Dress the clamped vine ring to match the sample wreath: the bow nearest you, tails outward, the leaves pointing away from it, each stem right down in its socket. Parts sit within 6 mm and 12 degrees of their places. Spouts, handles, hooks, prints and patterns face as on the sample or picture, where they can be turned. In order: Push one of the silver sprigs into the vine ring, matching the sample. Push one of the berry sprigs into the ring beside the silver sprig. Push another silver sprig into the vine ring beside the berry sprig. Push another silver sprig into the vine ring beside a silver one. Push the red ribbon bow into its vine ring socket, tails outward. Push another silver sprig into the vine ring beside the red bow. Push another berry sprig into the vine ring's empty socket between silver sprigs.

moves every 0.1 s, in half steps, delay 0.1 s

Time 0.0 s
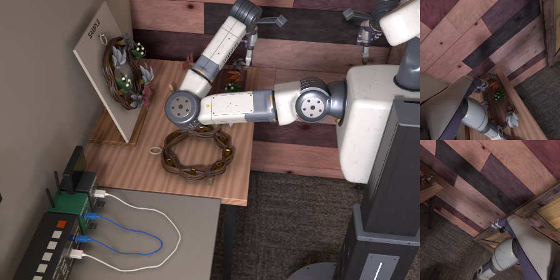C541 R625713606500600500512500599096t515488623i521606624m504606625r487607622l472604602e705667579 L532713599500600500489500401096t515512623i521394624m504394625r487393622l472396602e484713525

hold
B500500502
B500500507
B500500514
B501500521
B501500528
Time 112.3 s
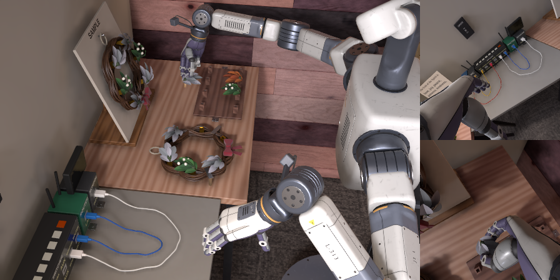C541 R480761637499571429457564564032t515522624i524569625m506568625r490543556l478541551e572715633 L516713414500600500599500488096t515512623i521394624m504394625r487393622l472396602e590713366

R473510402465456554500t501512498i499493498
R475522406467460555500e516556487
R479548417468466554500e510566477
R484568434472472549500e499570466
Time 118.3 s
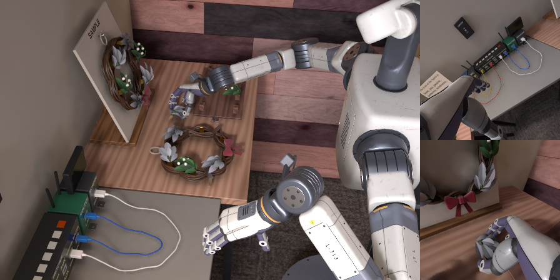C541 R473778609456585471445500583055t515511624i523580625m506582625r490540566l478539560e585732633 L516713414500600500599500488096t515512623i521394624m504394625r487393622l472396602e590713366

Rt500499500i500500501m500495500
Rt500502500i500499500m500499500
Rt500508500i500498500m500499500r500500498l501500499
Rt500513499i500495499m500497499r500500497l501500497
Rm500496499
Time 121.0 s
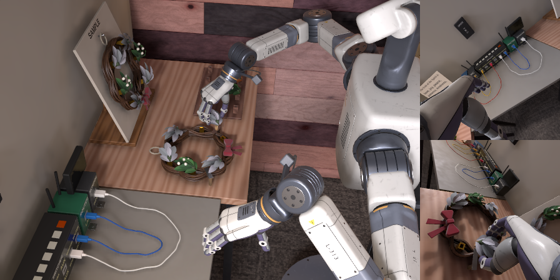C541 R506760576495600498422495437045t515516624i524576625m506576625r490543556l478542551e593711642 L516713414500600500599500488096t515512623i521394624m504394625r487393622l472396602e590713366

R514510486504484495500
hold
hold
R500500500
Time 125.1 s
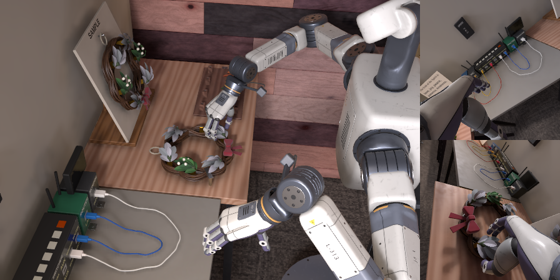C541 R511771571498600500428499431064t509508623i523586625m506587625r490542558l478541552e591715641 L516713414500600500599500488096t515512623i521394624m504394625r487393622l472396602e590713366

Rr500500504l500500502
R499488502i501499500m500496500r500500502l500500502
R500466503500498500500t501501500
R505446527500490500500r500500502
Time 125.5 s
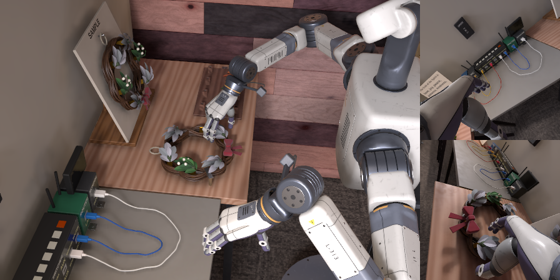C541 R511770572499600499428499431080t514499624i523594626m506594626r490542563l478540557e591714641 L516713414500600500599500488096t515512623i521394624m504394625r487393622l472396602e590713366

R512440566501478498500r500500502l500500501
R521448606501466498500r500499501
R525464629500458497500r500499501
R528482639500456497500l501499501
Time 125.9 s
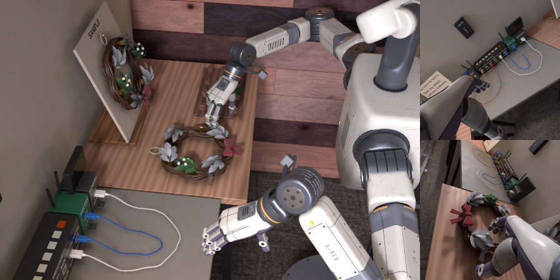C541 R512760581499600500436500423079t515500624i524594625m506594625r490541565l478540558e597709643 L516713413500600500599500488096t515512623i521394624m504394625r487393622l472396602e590713366

R525492642500454497500
R525498642500454497500
R526502641500454497500
R525508632500458497500
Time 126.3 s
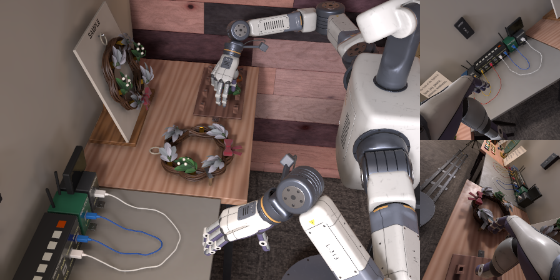C541 R517758608500600500460500408079t515500624i524594625m506594625r490540566l479539559e603705645 L516713414500600500599500488096t515512623i521394624m504394625r487393622l472396602e590713366

R524512618500462497500
R517518595500470497500e475506496
R512522568501480498500
R507522539
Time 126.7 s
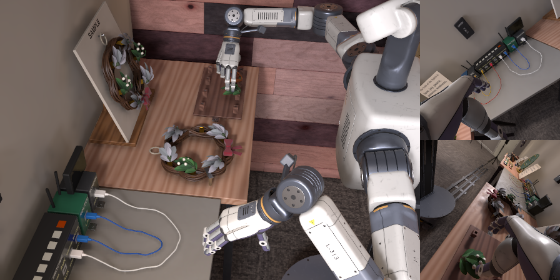C541 R522759630502600498484499401079t515500624i524594625m506594625r490540566l479539559e601706644 L516713414500600500599500488096t515512623i521394624m504394625r487393622l472396602e590713366

R505514517
R502506504501498498500
hold
hold
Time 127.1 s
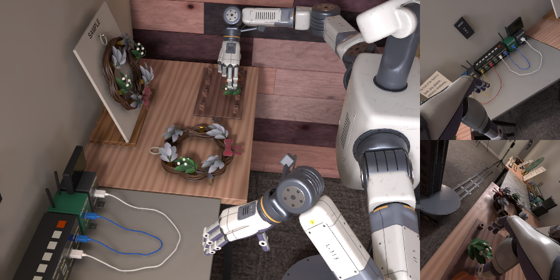C541 R523762635502600499488499401079t515500624i524594625m506594625r490540566l479539559e599706644 L516713414500600500599500488096t515512623i521394624m504394625r487393622l472396602e590713366

R500514500501500498500t500506500i500495500m500495500
R502528501
R502540501501500498500i500495500m500495500
R500542500t500505500i500495500m500495500
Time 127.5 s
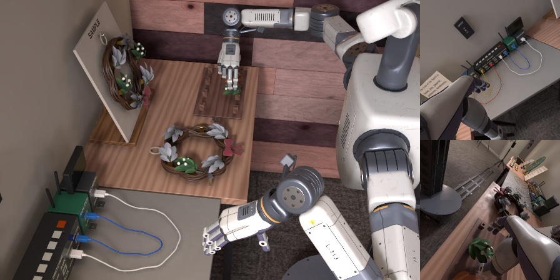C541 R523764635503600500488500401071t515504624i524590625m506590625r490540566l479539559e599707644 L516713414500600500599500488096t515512623i521394624m504394625r487393622l472396602e590713366

R501540498t500505500i500495500m500495500
R501534498t500505500i500495500m500495500
R502520501t500505500i500495500m500495500
Rt500505500i500495500m500495500
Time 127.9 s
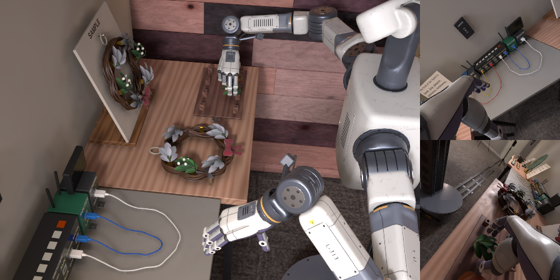C541 R523771635503600500488500401060t515509624i524584625m506584625r490540566l479539559e598709643 L516713414500600500599500488096t515512623i521394624m504394625r487393622l472396602e590713366

Rt500504500i500495500m500495500
Rt500504500i500499500m500499500
Rt500503500i500499500m500499500
Rt500507499i499497499m500497499r500500498l500500498
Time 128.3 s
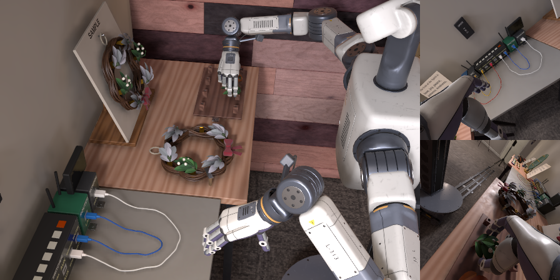C541 R523772635503600500488500401053t515513624i524580625m506580625r490540566l479539559e598709643 L516713414500600500599500488096t515512623i521394624m504394625r487393622l472396602e590713366

Rt501511499i499494500m500494499r500500497
Rl501500497
Rt501511499i500493500m500493499r500500497
Rt500511499i500493499r500500497l501501497
